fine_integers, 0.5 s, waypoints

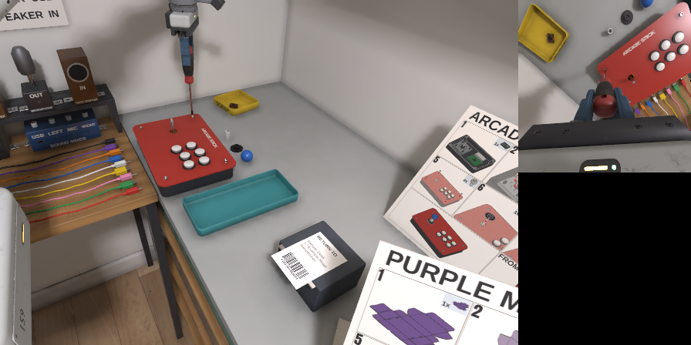R 583 497 230, 0 1 -100, -52 -85 -1, 31. Base. Camera 319 -346 554, 40 66 -63, 88 -48 6
58339,49731,22964,-30183,8508,3,3098,0,0,0

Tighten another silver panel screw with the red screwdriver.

58428,49535,22295,-25464,18301,54,2162,-21,1,-1
